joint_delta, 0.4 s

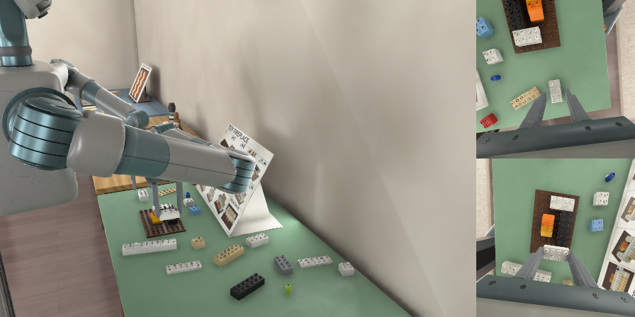R joints 68 -2 -91 103 -112 94 23, 418 142 68, 0 0 -100, 99 -17 0, 62. L joints 93 75 -123 124 72 -65 -47, 419 428 53, 0 0 -100, -98 18 0, 47. Torso joints 723. Base. Camera 19 -995 675, 47 81 -34, 86 -50 0

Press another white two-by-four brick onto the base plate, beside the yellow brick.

R499499498496499498498490
